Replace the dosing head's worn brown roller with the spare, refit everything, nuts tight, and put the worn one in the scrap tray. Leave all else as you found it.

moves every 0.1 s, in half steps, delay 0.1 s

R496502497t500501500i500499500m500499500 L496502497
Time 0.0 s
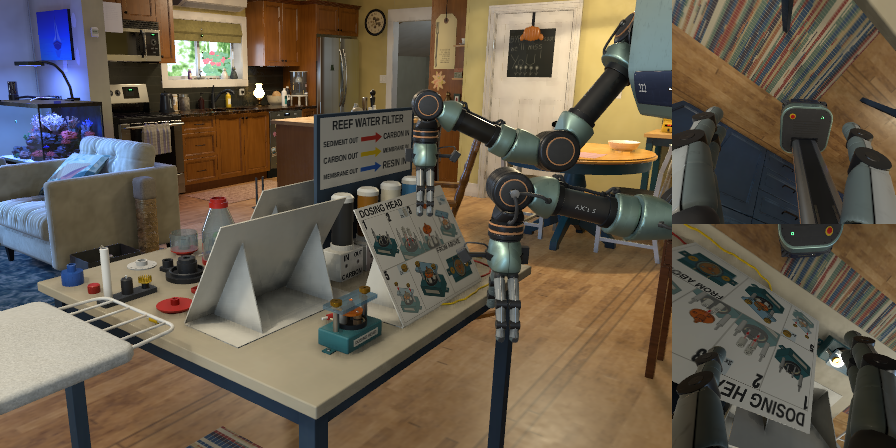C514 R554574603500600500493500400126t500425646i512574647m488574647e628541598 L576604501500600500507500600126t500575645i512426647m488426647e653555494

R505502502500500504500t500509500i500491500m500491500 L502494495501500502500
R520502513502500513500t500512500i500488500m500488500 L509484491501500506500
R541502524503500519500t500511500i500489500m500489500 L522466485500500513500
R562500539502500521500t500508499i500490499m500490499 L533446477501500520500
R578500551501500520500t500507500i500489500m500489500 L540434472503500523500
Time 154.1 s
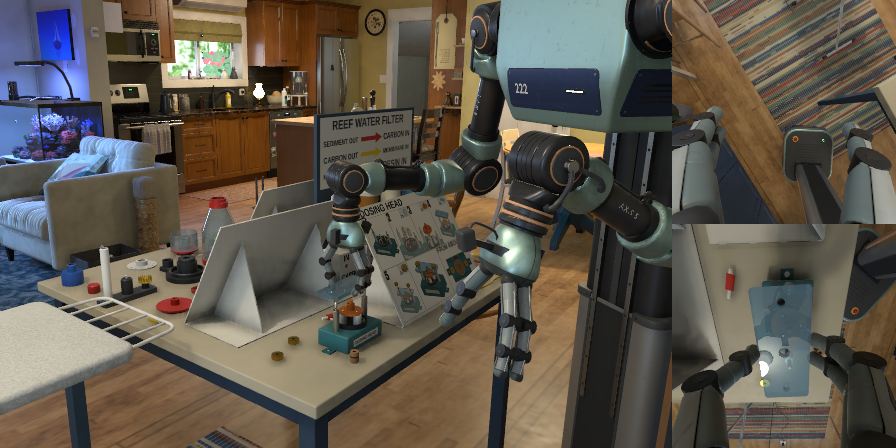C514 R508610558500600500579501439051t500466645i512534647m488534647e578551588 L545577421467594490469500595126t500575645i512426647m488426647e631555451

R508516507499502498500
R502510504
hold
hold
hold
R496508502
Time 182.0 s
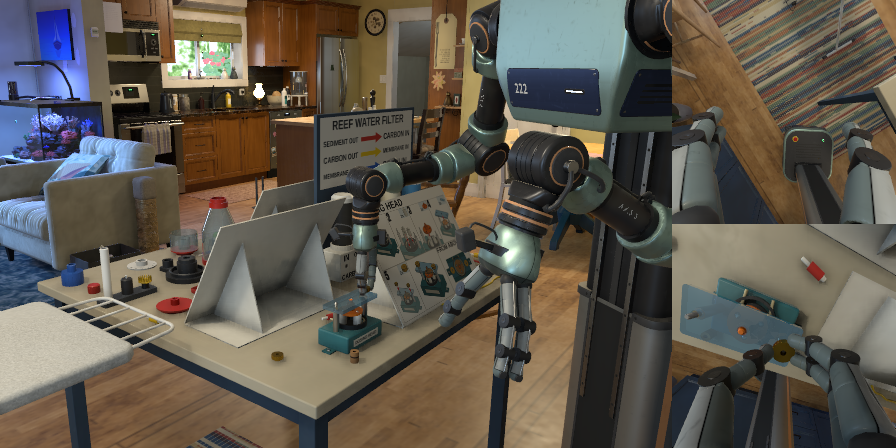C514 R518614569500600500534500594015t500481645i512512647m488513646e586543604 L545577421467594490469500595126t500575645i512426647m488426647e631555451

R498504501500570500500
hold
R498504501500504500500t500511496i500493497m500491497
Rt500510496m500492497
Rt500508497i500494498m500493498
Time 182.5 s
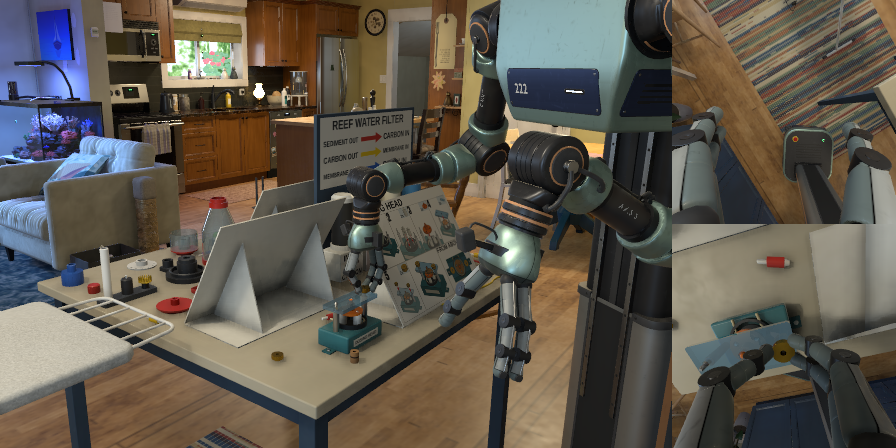C514 R518614569500600500577500564015t500481645i512512647m488514647e587543604 L545577421467594490469500595126t500575645i512426647m488426647e631555451

R498504501500496500500t500503499i500498499m500497499
R497504499500488500500t500499500i500501500m500501500
R497504499499452498500t500499500i500502500m500502500
R496504502499412498500t500497500i500503500m500503500
R496506502500394500500t500496500i500503500m500504500
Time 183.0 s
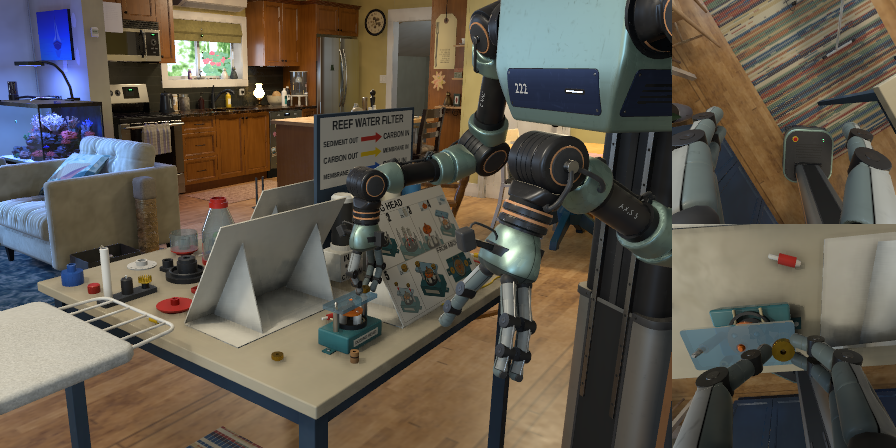C514 R518614569500600500558500582020t500479646i512515647m488515647e587543604 L545577421467594490469500595126t500575645i512426647m488426647e631555451

R496506502500388500500t500495500i500508500m500507500
R496504502500388500500t500498500
R496502502500386500500t500501500
R498504501500388500500
R498504501500388500500
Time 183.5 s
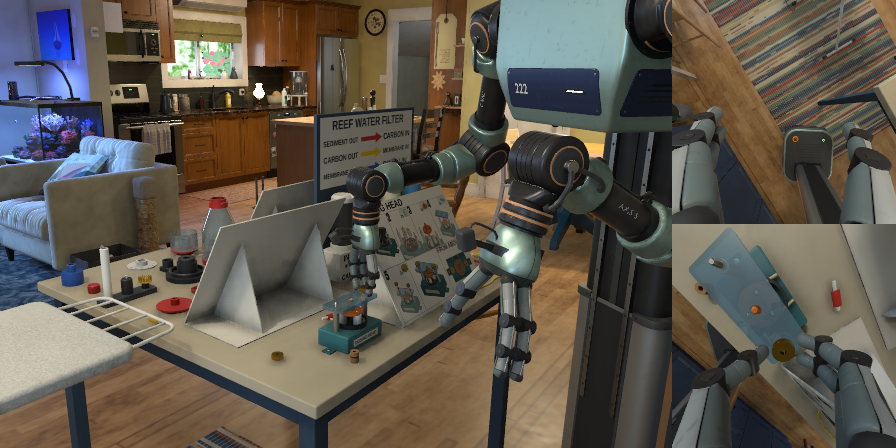C514 R518614569500600500458500591030t500475646i512523647m488522647e587543604 L545577421467594490469500595126t500575645i512426647m488426647e631555451

R496504502499388498500
R496504502499386498500
R496504502500388500500i500499500
R498504501500388500500
R497504499500388500500
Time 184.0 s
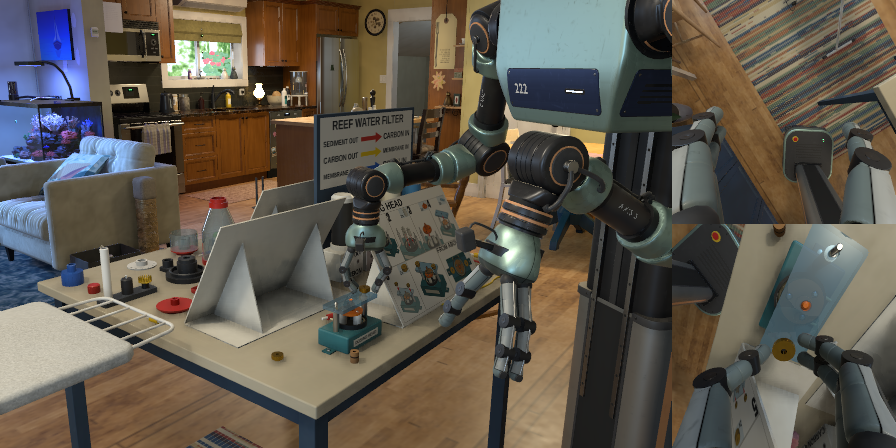C514 R518614569500600500400500495029t500476646i512523647m488522647e587543604 L545577421467594490469500595126t500575645i512426647m488426647e631555451

R496504502500390500500
R496504502500388500500
R496504502499388498500
R498504501499386498500
R496504502500386500500
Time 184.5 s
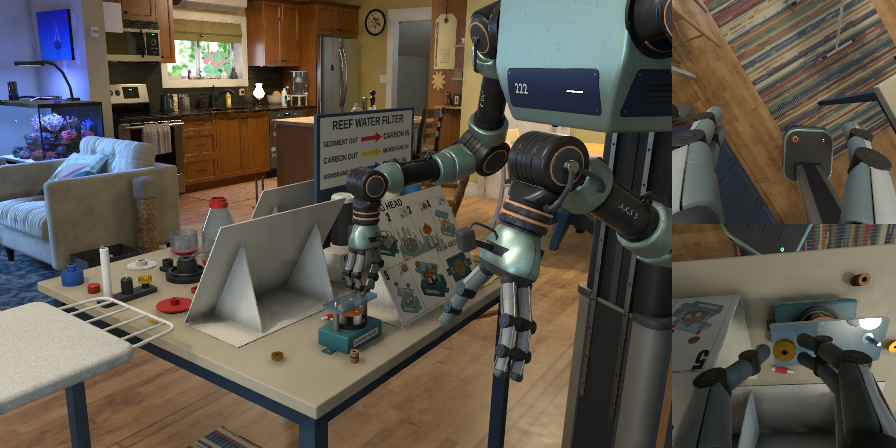C514 R518614569500600500454500411029t500476646i512522647m488522647e587543604 L545577421467594490469500595126t500575645i512426647m488426647e631555451

R496504502500388500500
R498504501500388500500
R498504501500386500500
R498504501500388500500
R496504502500390500500
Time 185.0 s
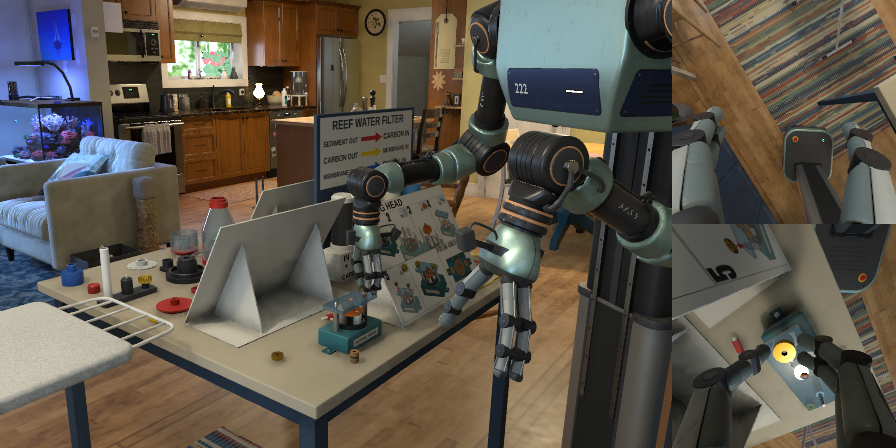C514 R518614569500600500546500411029t500476646i512522647m488522647e587542604 L545577421467594490469500595126t500575645i512426647m488426647e631555451

R496504502500388500500
R496504502502388499500
R496504500502422499500
R497504499500466500500
R498504501
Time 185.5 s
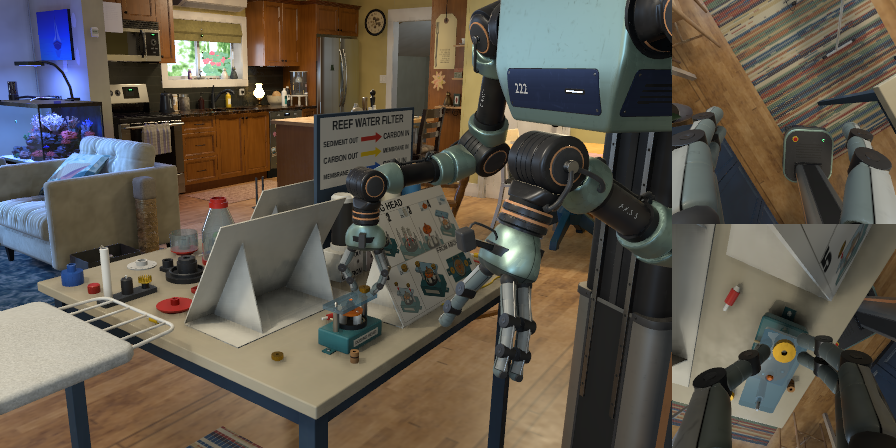C514 R518614569500600501598500479029t500476646i512522647m488522647e587543603 L545577421467594490469500595126t500575645i512426647m488426647e631555451

hold
Rt500502500i500497500m500498500
Rt500505500i500494500m500495500
Rt500505500m500495500
Rt500505500i500494500m500495500
Rt500500499i500494500m500494500
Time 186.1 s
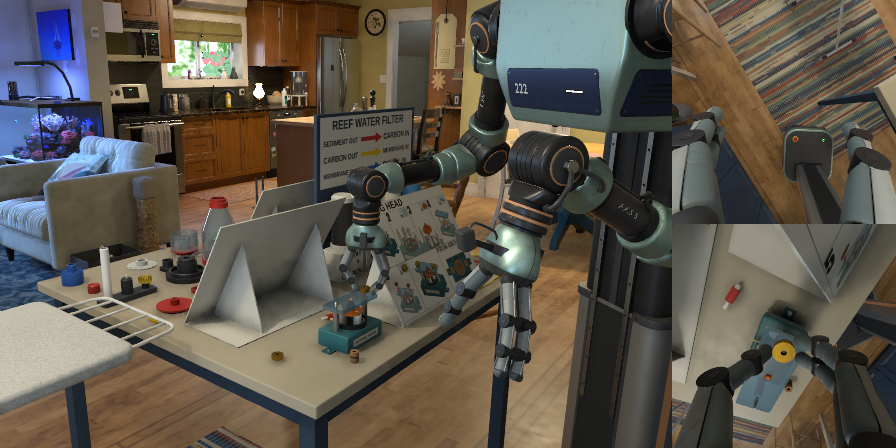C514 R518614569500600500598500480022t500479646i512518647m488519647e587543603 L545577421467594490469500595126t500575645i512426647m488426647e631555451

Rt500499500i500494500m500495500
Rt500502499i500498499m500499499
Rt500510497i500495497m500496498
Rt500516495i500492496m500493497
Rt500518493i500489495m500489496
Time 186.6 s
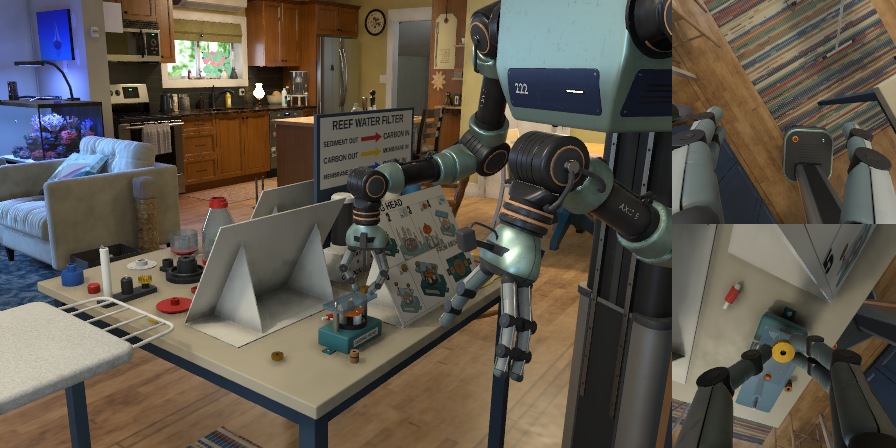C514 R518614569500600500598500480018t500480646i512514647m488515647e587543603 L545577421467594490469500595126t500575645i512426647m488426647e631555451

R498504501500502500500t500516494
R498504501500534500500
R498504501500580500500i500489496
R498504501500606500500
R498504501500610500500
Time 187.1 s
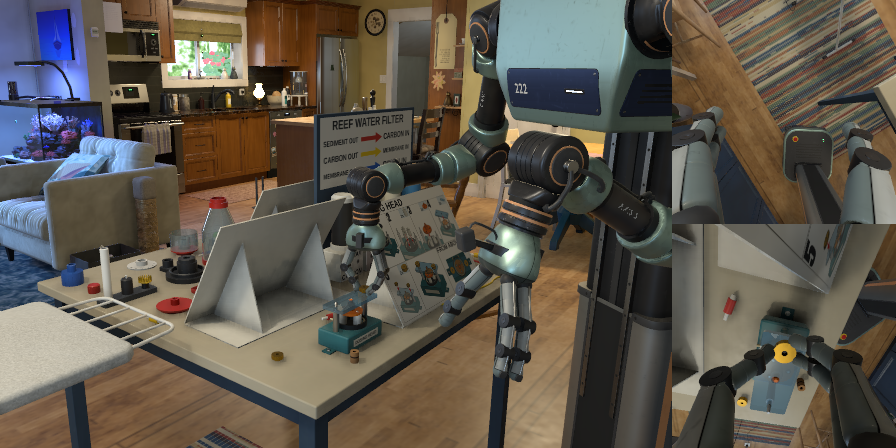C514 R518614569500600501588501452015t500482645i512513646m488515646e587543603 L545577421467594490469500595126t500575645i512426647m488426647e631555451

R497504499500612500500
R496504500498612501500
R496504500498610501500
R496502500500614500500
R496504500500616500500
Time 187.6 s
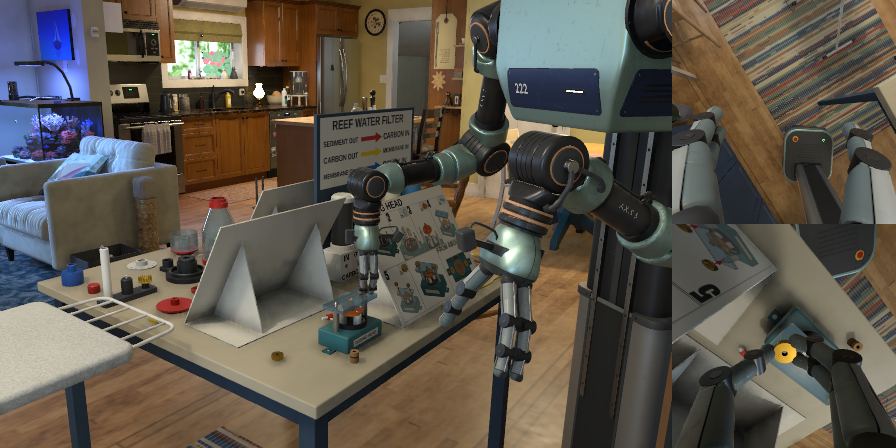C514 R518614569500600500503500400015t500482645i512513646m488515646e587543603 L545577421467594490469500595126t500575645i512426647m488426647e631555451

R496504502500612500500
R495504503500610500500
R495504503500612500500
R495504503500614500500
R495504503500614500500
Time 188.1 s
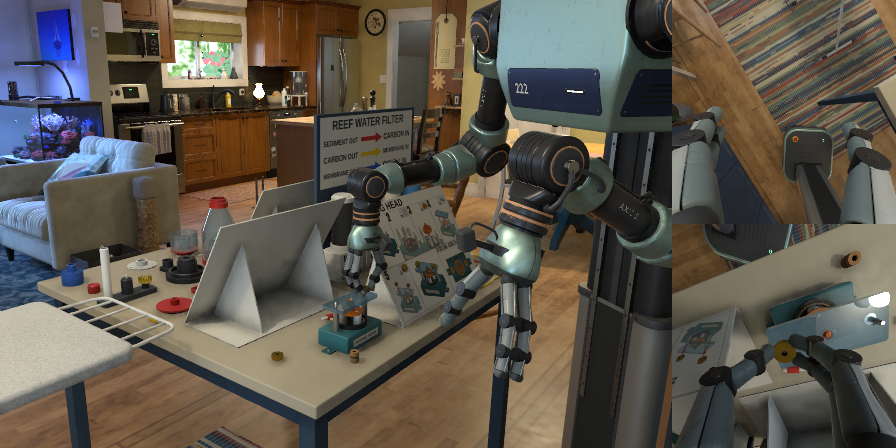C514 R518614569500600500408500460015t500482645i512513646m488515646e587543603 L545577421467594490469500595126t500575645i512426647m488426647e631555451

R496504504500612500500
R496504504500612500500
R497504504500614500500
R497504504500616500500
R497504504500612500500
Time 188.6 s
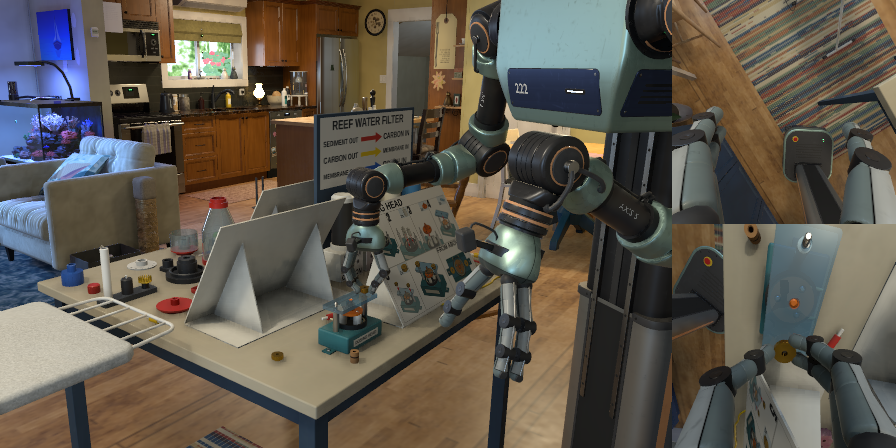C514 R518614569500600500415500553015t500482645i512513646m488515646e587543603 L545577421467594490469500595126t500575645i512426647m488426647e631555451

R498504505500614500500
R498504505502612499500
R499504503502614499500
R499504503500614500500
R499504503500614500500
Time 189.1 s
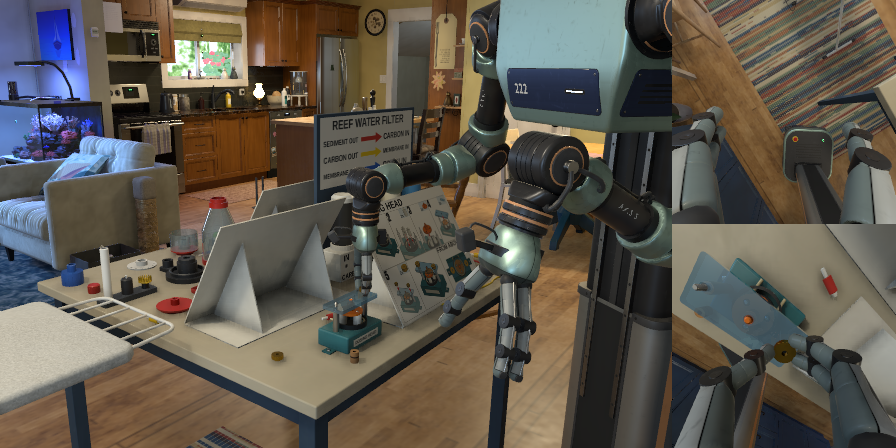C514 R518614569500600500504500600015t500482645i512513646m488515646e587543603 L545577421467594490469500595126t500575645i512426647m488426647e631555451

R499504503500614500500
R499504503500588500500
R499504503500540500500
hold
hold
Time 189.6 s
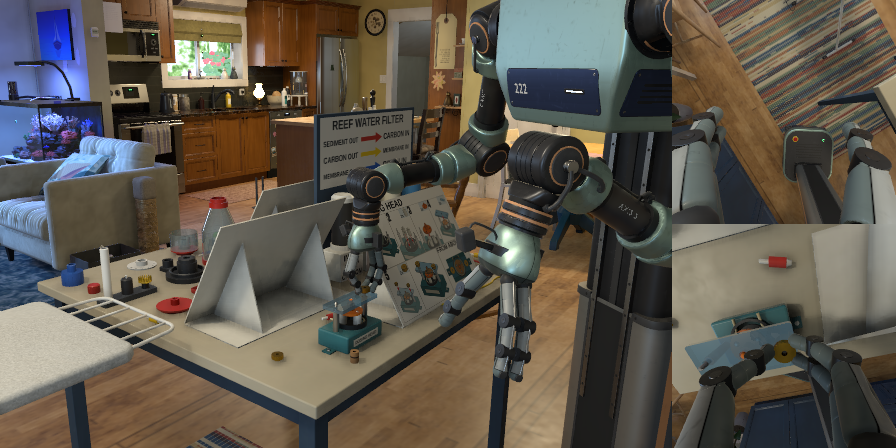C514 R518614569499600500576500564015t500482645i512513646m488515646e587543603 L545577421467594490469500595126t500575645i512426647m488426647e631555451

R499504503499496498500t500511496i500493498m500491497
R498504501499484498500t500504499i500498499m500497499
R498504501500446500500t500499500i500501500m500501500
R498504501500408500500t500498500i500502500m500502500
R499504503500390500500t500497500i500503500m500503500
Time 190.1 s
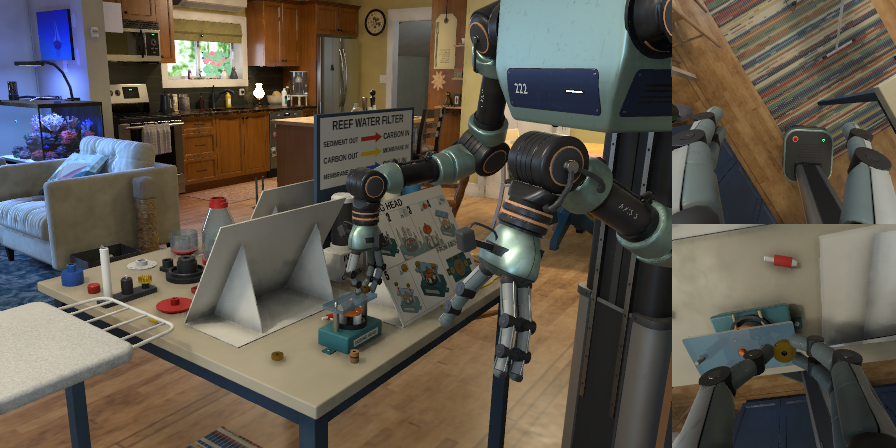C514 R518614569500600500564500577017t500481646i512514647m488516647e587543604 L545577421467594490469500595126t500575645i512426647m488426647e631555451

R498504501500386500500t500497500i500504500m500505500
R498504501502388499500t500496500i500507500m500505500
R496504502502390499500t500496500m500504500
R496504500499388498500t500496499
R496504502499388498500t500498500
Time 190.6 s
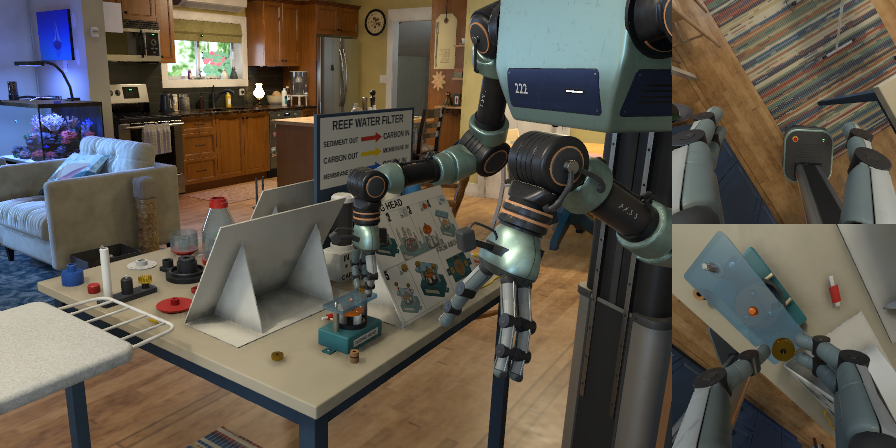C514 R518614569500600501464499593029t500476646i512521647m488521647e587543603 L545577421467594490469500595126t500575645i512426647m488426647e631555451

R496504502500388500500t500501500
R496504502500386500500t500503500
R498504501500388500500
R498504501500386500500
R496504502499386498500
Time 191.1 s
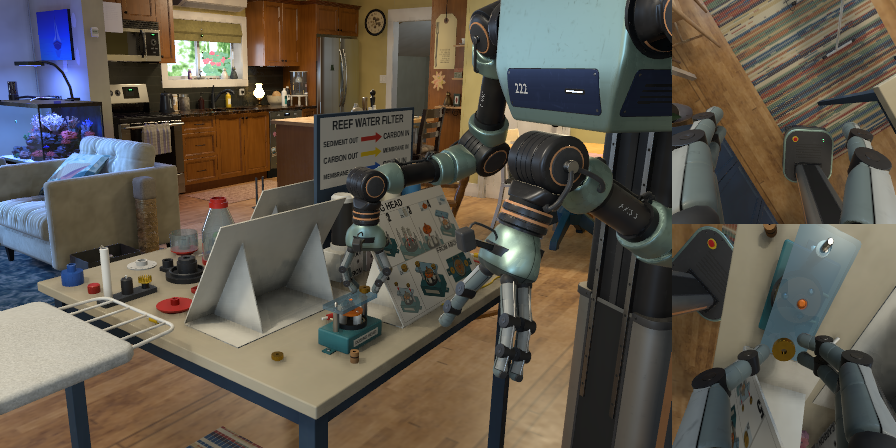C514 R518614569500600500401500515030t500476645i512522647m488522647e587543603 L545577421467594490469500595126t500575645i512426647m488426647e631555451

R496504502499386498500
R496504502500386500500
R498504501500388500500
R498504501500388500500
R497504499500386500500
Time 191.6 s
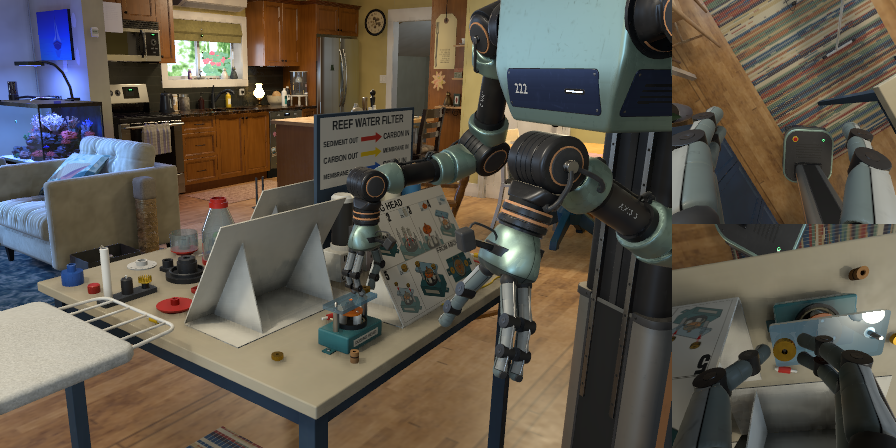C514 R518614569500600500439500421029t500476645i512522647m488522647e587543604 L545577421467594490469500595126t500575645i512426647m488426647e631555451

R496504502500388500500
R496504502500386500500
R496504502502386499500
R496504502502388499500
R498504501499388498500
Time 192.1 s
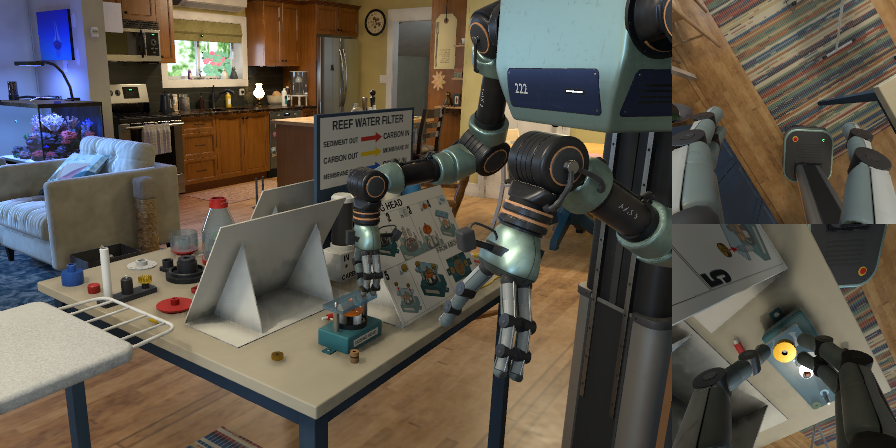C514 R518614569500600500540500409029t500476645i512522647m488522647e587543604 L545577421467594490469500595126t500575645i512426647m488426647e631555451

R498504501499388498500
R496502502500386500500
R496502502500394500500
R498504501500434500500
R497504499500476500500
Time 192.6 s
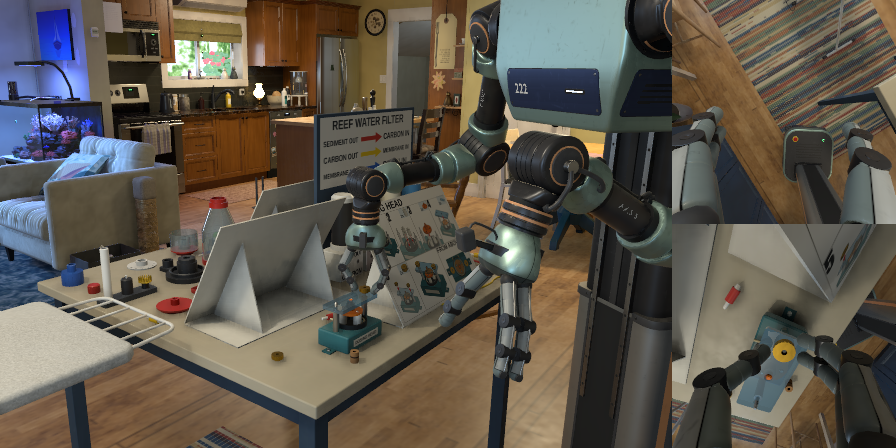C514 R518614569500600500599500488029t500476645i512522647m488522647e587543604 L545577421467594490469500595126t500575645i512426647m488426647e631555451

hold
R496504502
Rt500504500i500495500m500496500
Rt500505500m500495500
Rt500505500i500494500m500495500
